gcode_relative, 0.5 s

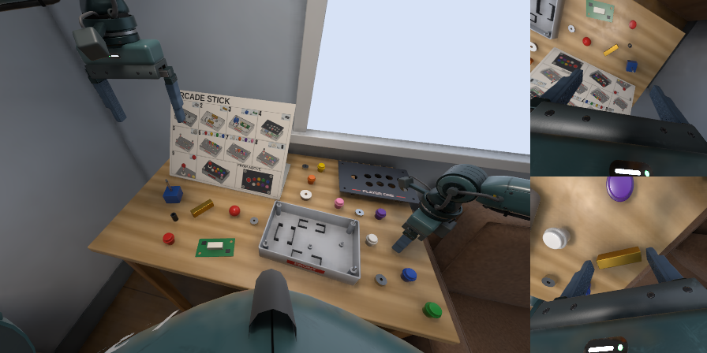R 391 -371 29, 0 0 -100, 59 -80 0, 86. L 472 238 331, 0 0 -100, 0 100 0, 110. Base. Camera 112 2 514, 72 2 -69, 3 -100 0

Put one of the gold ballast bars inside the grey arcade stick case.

T1 G91 G1 X0.0 Y-0.2 Z-2.1 A0.0 B0.0 C0.0 S58.0
